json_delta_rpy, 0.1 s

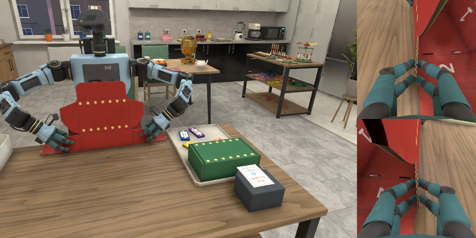R 519 -159 840, 3 75 -66, 99 5 11, 0, tips 18 -5 129, 19 8 129, -19 11 128, -19 -2 129. L 521 173 840, 3 -76 -65, -99 5 -11, 0, tips 18 5 130, 19 -8 130, -19 -11 129, -19 3 129. Base. Camera 1531 31 1371, -88 27 -40, 28 96 2

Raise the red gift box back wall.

{"right": {"position": {"x": -3.2, "y": 0.6, "z": 0.2}, "rotation": {"roll": -0.1, "pitch": 2.6, "yaw": -4.8}}, "left": {"position": {"x": -3.7, "y": -0.7, "z": 0.4}, "rotation": {"roll": 0.1, "pitch": 2.5, "yaw": 4.8}}}
